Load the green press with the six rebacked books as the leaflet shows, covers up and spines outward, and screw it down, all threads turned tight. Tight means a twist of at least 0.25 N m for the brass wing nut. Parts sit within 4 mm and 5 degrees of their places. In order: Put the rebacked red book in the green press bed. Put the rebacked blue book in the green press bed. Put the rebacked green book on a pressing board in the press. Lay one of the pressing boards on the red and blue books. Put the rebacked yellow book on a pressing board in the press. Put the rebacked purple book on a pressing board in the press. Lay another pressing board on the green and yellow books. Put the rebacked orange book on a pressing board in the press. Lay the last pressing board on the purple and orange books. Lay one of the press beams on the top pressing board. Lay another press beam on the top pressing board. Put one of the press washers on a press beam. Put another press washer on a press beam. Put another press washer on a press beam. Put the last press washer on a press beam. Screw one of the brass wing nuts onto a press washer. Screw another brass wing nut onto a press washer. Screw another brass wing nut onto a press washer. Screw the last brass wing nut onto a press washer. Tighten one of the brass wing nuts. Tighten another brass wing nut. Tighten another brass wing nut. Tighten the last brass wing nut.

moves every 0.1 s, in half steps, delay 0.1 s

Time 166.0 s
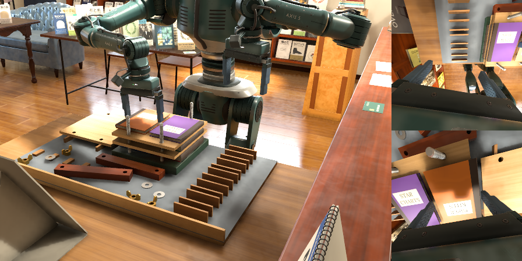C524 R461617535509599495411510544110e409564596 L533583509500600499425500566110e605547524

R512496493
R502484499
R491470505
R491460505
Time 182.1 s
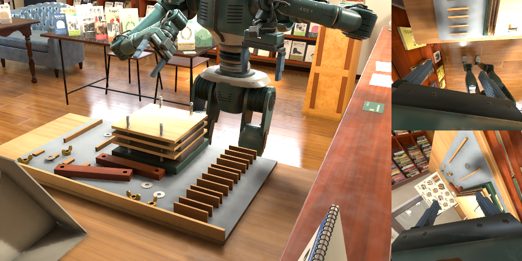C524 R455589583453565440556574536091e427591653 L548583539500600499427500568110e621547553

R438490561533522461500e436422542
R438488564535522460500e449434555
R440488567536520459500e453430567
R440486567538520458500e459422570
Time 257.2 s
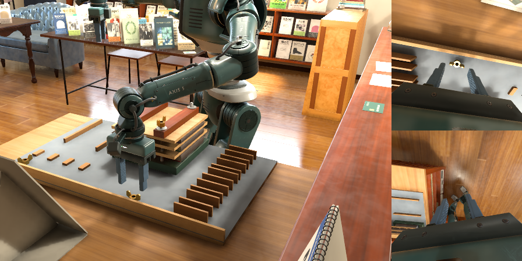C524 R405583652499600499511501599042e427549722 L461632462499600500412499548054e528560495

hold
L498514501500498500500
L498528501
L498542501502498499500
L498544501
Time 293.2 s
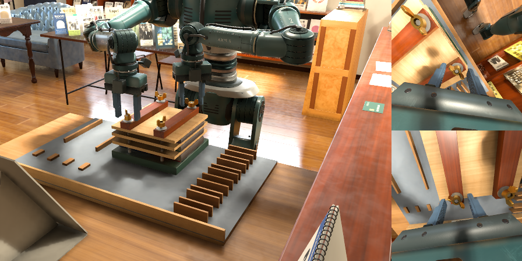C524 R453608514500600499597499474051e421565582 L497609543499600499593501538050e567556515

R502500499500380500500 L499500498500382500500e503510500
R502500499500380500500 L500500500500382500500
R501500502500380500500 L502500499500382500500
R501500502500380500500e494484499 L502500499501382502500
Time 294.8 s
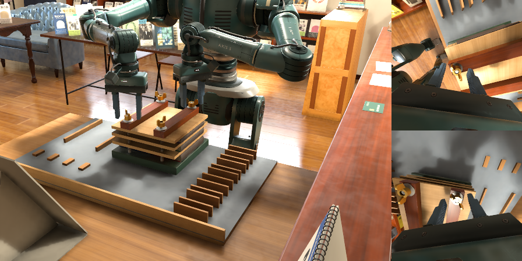C524 R453608515500600499400500494051e418556582 L497609543499600500421499438050e568568517

R500500500500472500460 L500500500500472500460
R500500500500496500461 L500500500500496500462
hold
hold
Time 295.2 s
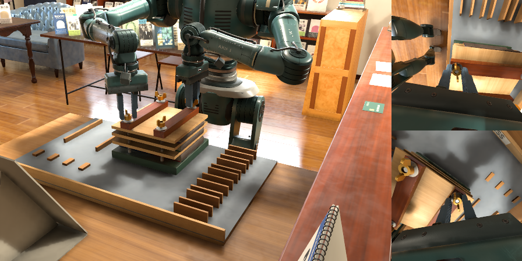C524 R453608514500600499407499463022e418556582 L497609543499600500445499416020e567570518

hold
hold
R503500500500508500500 L500500500500508500500
R503500500500548500500 L500500500500548500500
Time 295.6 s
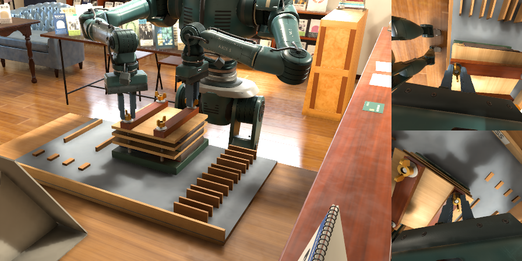C524 R453608514500600499407499464019e418556582 L497609543499600500444499417018e567570518

R503500500500592500500e502500499 L500500500500592500500
R503500500500616500500 L500500500500614500500
R503500500500620500500 L500500500500618500500e504476492
R503500500500620500500 L500500500500618500500
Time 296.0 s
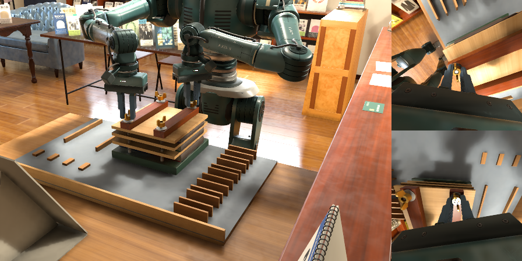C524 R453608514500600499404500527019e418556582 L497609543499600500406499467018e568567517

R503500500500620500500 L500500500500618500500
R502500499500620500500 L500500500500618500500
R502500499500618500500e501506502 L500500500500618500500
R502500499500620500500 L500500500500618500500
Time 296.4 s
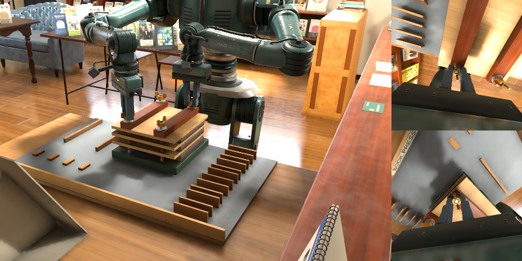C524 R453608514500600499458501591019e419559582 L497609543499600500413500550018e567564516

R502500499500620500500 L501500502500618500500
R502500499500620500500 L501500502500618500500
R502500499500620500500 L501500502500618500500e499480496
R500500497500620500500 L501500502498618501500
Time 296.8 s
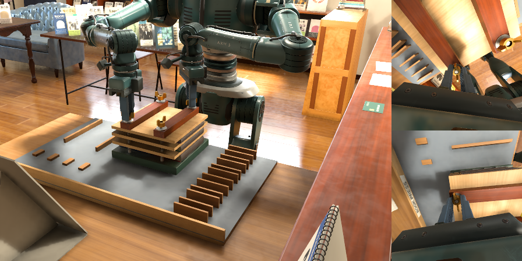C524 R453608514501600499542500591019e419561582 L496609543499600500480500598018e567561516

R500500497500620500500e501506502 L501500502498618501500
R499500498500620500500 L501500502500618500500
R499500498500620500500 L503500500500618500500
R500500500500620500500 L503500500500618500500
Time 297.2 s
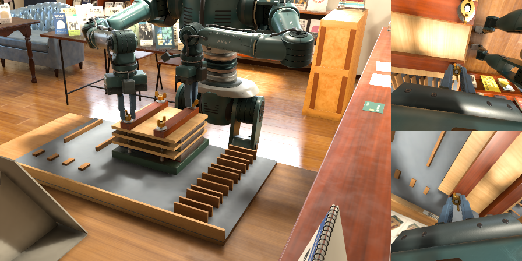C524 R453608514501600499596499527019e420563582 L496609543499600500561501579018e567558515

R500500500501620502500 L502500499497618500500
R500500500501618502500e504510499 L502500499498618501500e498484501
R500500500500620500500 L502500499498620501500
R500500500500620500500 L502500499500620500500
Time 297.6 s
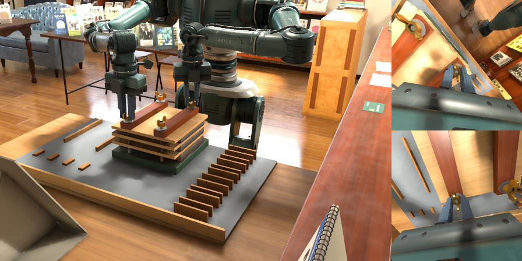C524 R453608514500600499583499444019e421566582 L497609544499600500600501506018e567555515

R500500503500620500500 L502500499498618501500
R501500502500620500500e504514505 L502500499498618501500
R501500502500620500500 L502500499498618501500
R501500502500618500500 L502500499500618500500
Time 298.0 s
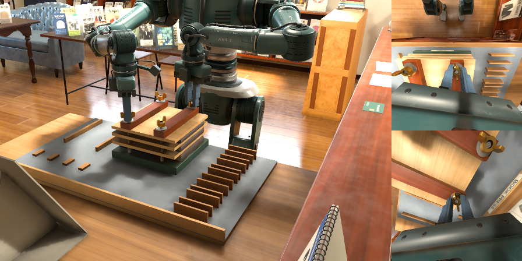C524 R452608514501600499511499401019e422570582 L497609543499600500570500428018e567553514

R501500502500618500500 L500500500500618500500e499486498
R501500502500620500500 L500500500500618500500
R501500502500612500500 L500500500500610500500
R501500502500572500500 L500500500500572500500
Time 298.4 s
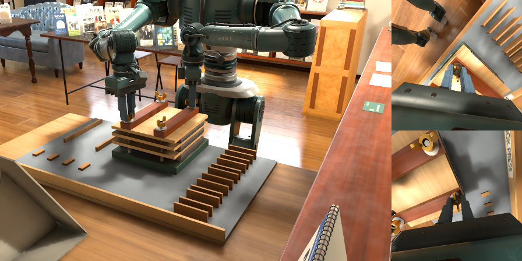C524 R453608514500600499432499427019e425574583 L497609543499600500493500400018e567551514

R501500502500528500500
hold
hold
R501500502500452500531e489486499 L500500503500456500532
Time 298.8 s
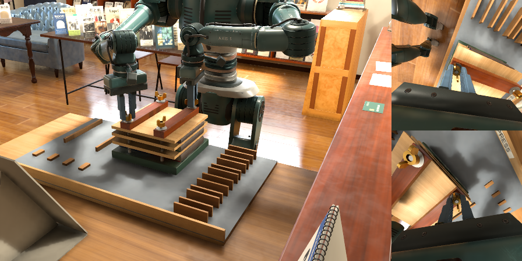C524 R453608514500600499418500443019e426576583 L497609543500600500472500404018e567550514

R500500500500402500500 L500500503500410500500
R500500500500380500500 L500500503500388500500
R499500498500380500500 L500500500500388500500e498504501
R499500498500382500500 L500500500500388500500
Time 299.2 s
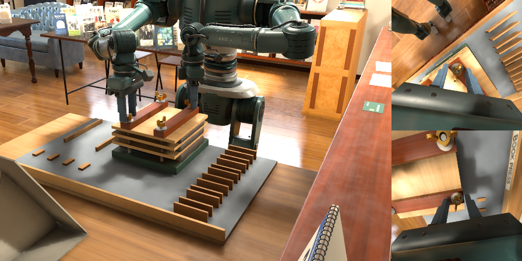C524 R453608514500600499470499405043e424573582 L497609544499600500532500405044e567552514

R499500498500382500500 L497500500500386500500
R499500498500380500500 L498500501500386500500
R500500500500380500500e489478499 L497500500500388500500
R500498500500380500500 L497500500500388500500
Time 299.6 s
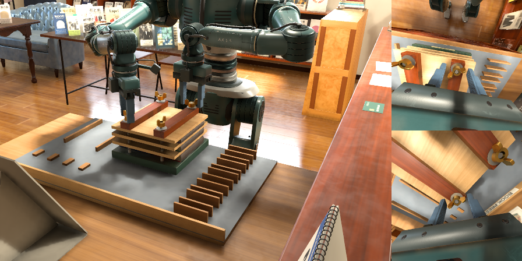C524 R453608514500600499553499415050e422569582 L497609544499600500591501459050e567554514

R500500500500382500500 L497500500500388500500e500506500
R502500499500382500500 L500500500502388499500
R502500499500382500500 L499500498502388499500
R502500499500380500500 L499500498500386500500
